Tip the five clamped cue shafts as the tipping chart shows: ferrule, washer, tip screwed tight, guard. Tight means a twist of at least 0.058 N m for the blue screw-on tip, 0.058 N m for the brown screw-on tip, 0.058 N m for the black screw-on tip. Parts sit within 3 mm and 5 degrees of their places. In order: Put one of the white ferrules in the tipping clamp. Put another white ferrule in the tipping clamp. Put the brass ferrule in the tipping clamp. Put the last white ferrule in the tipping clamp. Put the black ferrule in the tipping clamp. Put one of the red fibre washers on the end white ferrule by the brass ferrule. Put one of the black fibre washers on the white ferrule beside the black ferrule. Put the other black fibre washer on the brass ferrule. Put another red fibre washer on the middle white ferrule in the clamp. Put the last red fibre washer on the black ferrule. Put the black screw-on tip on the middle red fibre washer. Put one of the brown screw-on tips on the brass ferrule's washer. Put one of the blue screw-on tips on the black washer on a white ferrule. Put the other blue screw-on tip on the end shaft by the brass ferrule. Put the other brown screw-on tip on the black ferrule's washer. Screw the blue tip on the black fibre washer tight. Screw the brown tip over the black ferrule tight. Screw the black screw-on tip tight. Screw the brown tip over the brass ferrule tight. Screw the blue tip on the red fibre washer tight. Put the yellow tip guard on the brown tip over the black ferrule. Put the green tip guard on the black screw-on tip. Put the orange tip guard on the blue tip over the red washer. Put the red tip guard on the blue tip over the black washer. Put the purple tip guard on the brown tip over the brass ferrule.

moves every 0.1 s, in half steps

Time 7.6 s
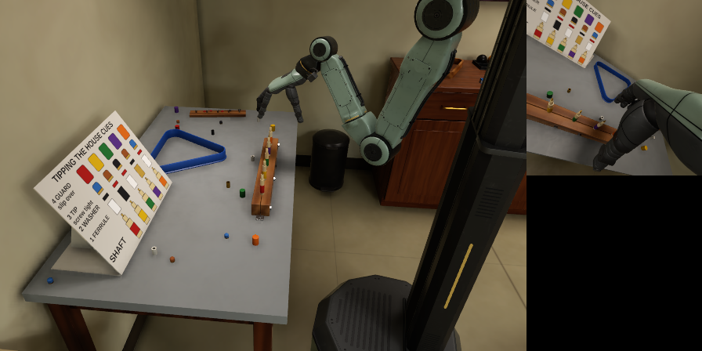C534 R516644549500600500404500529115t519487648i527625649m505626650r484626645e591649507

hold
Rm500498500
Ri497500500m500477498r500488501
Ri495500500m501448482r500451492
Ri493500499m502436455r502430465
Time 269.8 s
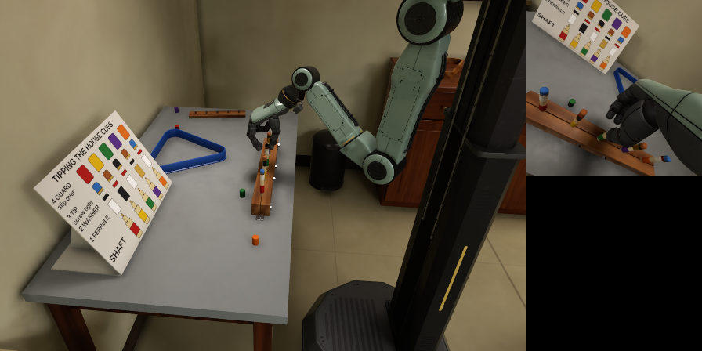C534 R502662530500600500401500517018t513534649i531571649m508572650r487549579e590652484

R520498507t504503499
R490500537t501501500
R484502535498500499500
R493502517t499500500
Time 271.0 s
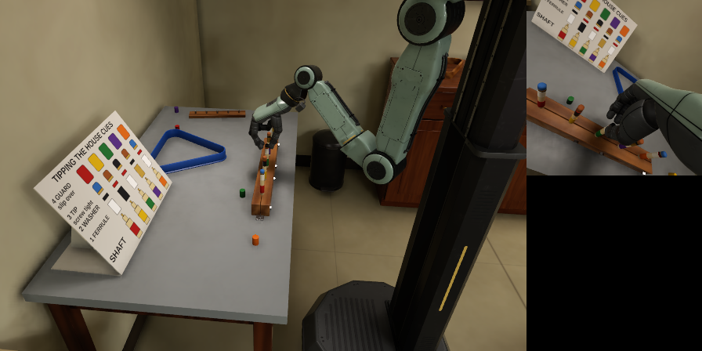C534 R504662533500600500401500517013t520540649i530572650m508572650r487549579e589652485

Rm500495500
R500500500i500496500m500495500
Ri500496500m500495500
Ri500496500m500499500
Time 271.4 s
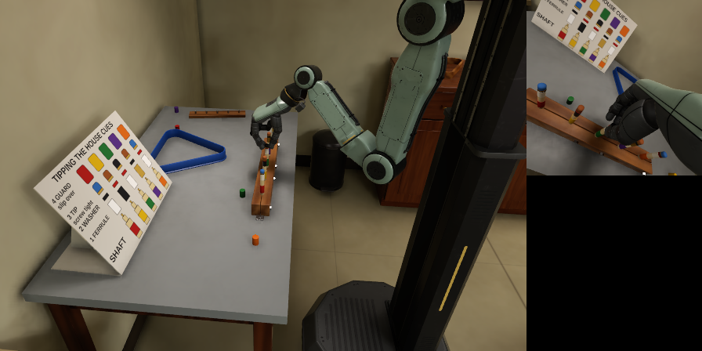C534 R504662532500600500401500517008t520539649i530567650m508567650r487549579e589652485

Ri500496500m500500499
Rt500507498i500499499m500496498
Rt501516496i499496498m499492497r500500498
Rt501519494i499495497m499490496r500500496
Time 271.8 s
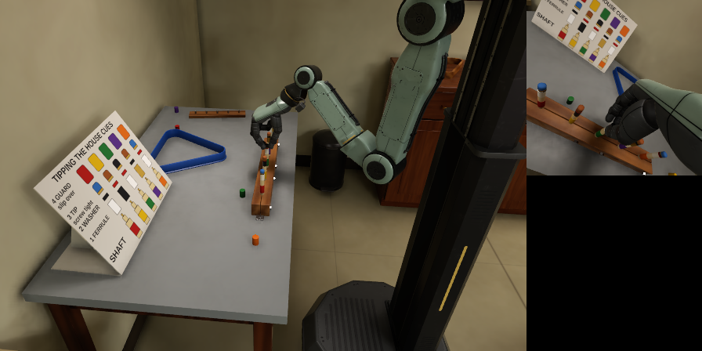C534 R504662532500600500401500517004t520541649i530563649m508566650r487549579e589652485

R500500500500506500500t500511497i499498499m500493497
R497500500500518500500t500512496m500492496r500500497
R497500500500536500500t500514495i500499500m499490495r500500497
R496500502500558500500t500512496i500500501m499491496r500500497
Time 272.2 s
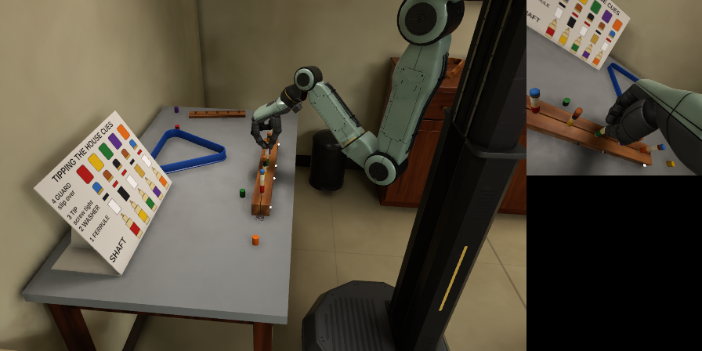C534 R504662533500600499405500531002t520542649i529560648m508566650r487549574e590652484

R496500502500570500500t500515495i500499500r500501497
R498500503502572501500t501517494i500498499m499489495r500501497
R499500504502572501500t502520493i499497498m499488494r500501497
R499500504501574498500t502522492i499497498m499487493r500501497
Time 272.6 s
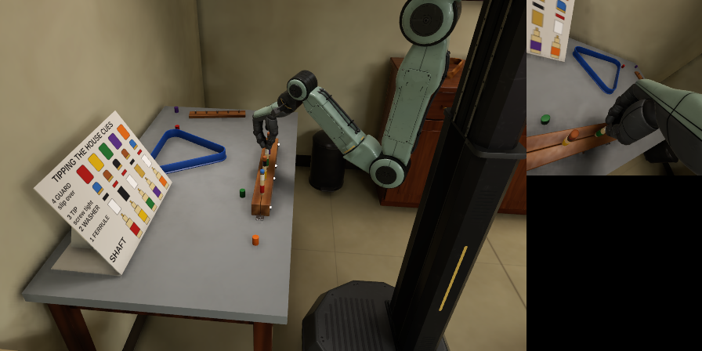C534 R503662533499600499435500576001t520543648i529558647m508566650r487550570e591652482

R498498503501558498500t502523492i499497499m499486493
Rr500501498
R498498503500506500500r500501499
Rm499485493
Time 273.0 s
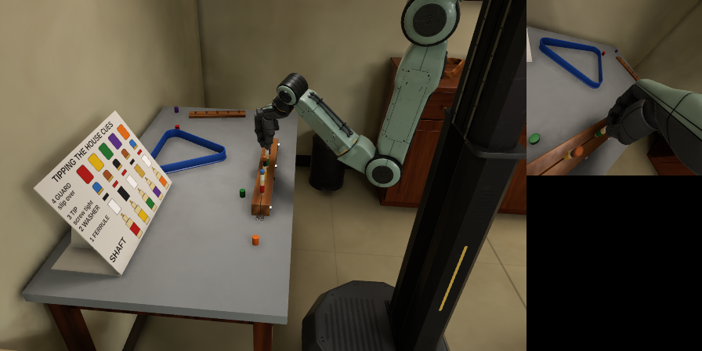C534 R503662533499600500456500590000t519543648i529557647m508567650r487551568e588652482

hold
Rt501512497i500499500m499492497
Rt499500500i500499500m499500500
R499498502t500500499i500501500
